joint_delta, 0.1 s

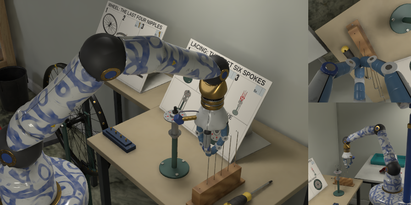R joints 58 38 47 93 -31 62 -32, 504 -215 1012, 1 -1 -100, 87 49 0, 0, tips 0 -7 147, 8 4 147, -7 4 147. Torso joints 574. Base. Camera -248 -855 1778, 55 64 -53, 75 -66 -1

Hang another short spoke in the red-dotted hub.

R501494503494506510496500t500501500i499499499m502500500 B500500500
